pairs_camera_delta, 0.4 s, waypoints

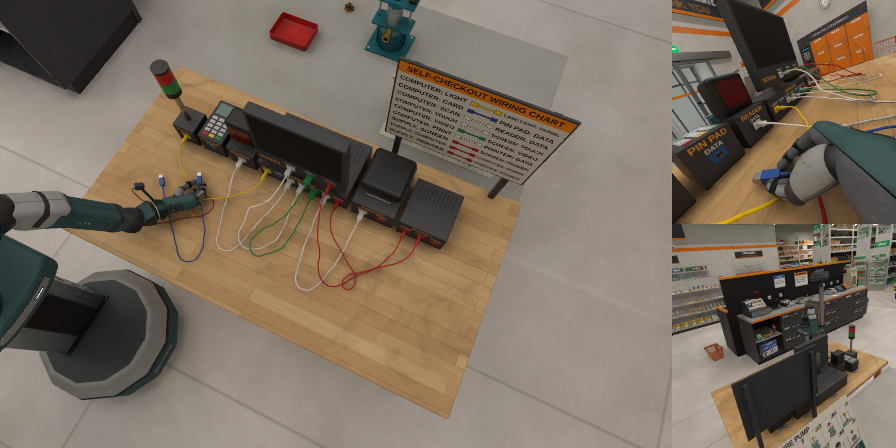R -449 -131 1357, 22 -65 72, 97 23 -9, 6, tips 16 32 124, 16 63 125, 7 43 74. Base. Camera 2088, 0 -35 -94

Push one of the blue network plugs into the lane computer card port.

position x=+0 y=+0 z=+1 rotation rx=-0.1 ry=-0.1 rz=+0.0 grip=-6 thumb thumb_x=+0 thumb_y=+11 thumb_z=-3 index index_x=+1 index_y=-9 index_z=-3 middle middle_x=+0 middle_y=+0 middle_z=-3 | base forward=+0 left=+0 turn_left=+0.0
